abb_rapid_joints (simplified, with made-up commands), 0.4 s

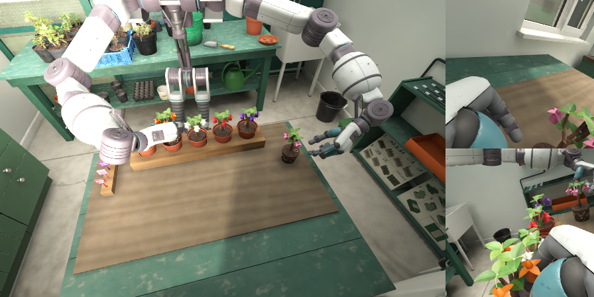R joints 75 22 -73 71 126 -97 -32, 565 24 171, -76 -11 -64, -15 99 0, 0, tips 22 46 153, 25 71 155, 9 56 78. L joints 63 72 -74 57 154 -71 -40, 607 602 109, -23 -73 -65, -95 30 1, 21, tips 21 -29 154, 22 -87 155, 9 -54 93. Torso joints 559. Base. Camera 1141 252 733, -64 -2 -76, -1 100 -1
T_ROB_R: MoveAbsJ [75.2,21.8,-73.3,71.0,125.8,-96.7,-31.7], v10, fine, tool0;
T_ROB_R: g_MoveTo 0.0;
T_ROB_R: Set_thumb [21.5,45.7,153.2];
T_ROB_R: Set_index [24.8,71.0,155.1];
T_ROB_R: Set_middle [8.5,55.5,78.4];
T_ROB_L: MoveAbsJ [63.4,71.8,-73.7,56.5,153.6,-70.9,-39.9], v10, fine, tool0;
T_ROB_L: g_MoveTo 21.4;
T_ROB_L: Set_thumb [20.8,-28.8,153.5];
T_ROB_L: Set_index [22.2,-87.2,154.9];
T_ROB_L: Set_middle [8.8,-54.0,93.2];
Set_torso [559.1];
Set_base [0.0,0.0,0.0];

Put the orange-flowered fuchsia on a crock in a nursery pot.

T_ROB_R: MoveAbsJ [74.5,21.4,-73.4,70.3,124.8,-96.7,-32.9], v40, fine, tool0;
T_ROB_R: Set_thumb [23.8,54.8,150.7];
T_ROB_R: Set_index [26.1,61.6,152.2];
T_ROB_R: Set_middle [8.6,55.5,78.3];
T_ROB_L: MoveAbsJ [63.4,71.8,-73.7,56.5,153.7,-71.0,-40.0], v10, fine, tool0;
T_ROB_L: g_MoveTo 21.1;
T_ROB_L: Set_thumb [20.9,-28.7,153.5];
T_ROB_L: Set_index [21.9,-87.3,154.8];
T_ROB_L: Set_middle [8.8,-54.0,92.8];
Set_base [-0.1,-0.1,0.0];
